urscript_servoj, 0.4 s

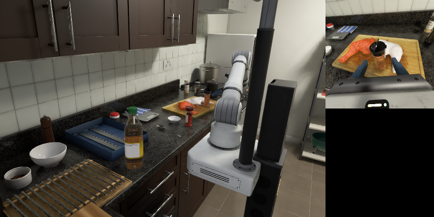R joints 80 54 72 63 74 -122, 364 -614 1037, 84 19 -51, 21 -98 -2, 72. Torso joints 569. Base. Camera -236 997 1498, 52 -79 -33, -83 -56 2
servoj([1.3932, 0.9488, 1.2594, 1.0977, 1.2957, -2.1313])
rq_move(89)
set_torso([0.569])
set_base([0.000, 0.000, 0.0000])

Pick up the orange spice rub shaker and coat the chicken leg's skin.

servoj([1.3993, 0.9554, 1.2734, 1.1208, 1.2898, -2.1822])
set_base([0.000, 0.000, 0.0001])
